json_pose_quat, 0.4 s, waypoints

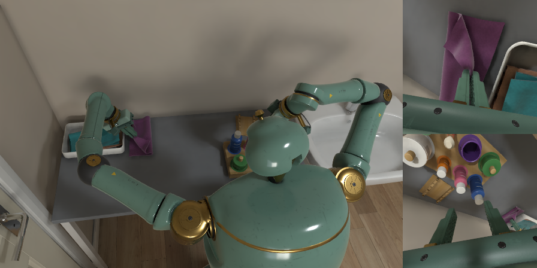R 409 -99 221, 32 26 -91, -64 77 0, 48. L 624 346 31, -8 -47 -88, 13 87 -48, 4. Base. Camera -149 337 996, 58 -21 -79, -27 -96 6
{"right": {"position": [0.409, -0.099, 0.221], "rotation": [0.199, -0.334, 0.919, 0.071], "gripper": 0.048}, "left": {"position": [0.624, 0.346, 0.031], "rotation": [0.021, -0.073, -0.966, 0.247], "gripper": 0.004}, "base": [0.000, 0.000, 0.000]}

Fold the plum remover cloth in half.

{"right": {"position": [0.408, -0.099, 0.221]}, "left": {"position": [0.625, 0.348, 0.030], "rotation": [0.020, -0.073, -0.965, 0.250], "gripper": 0.002}}
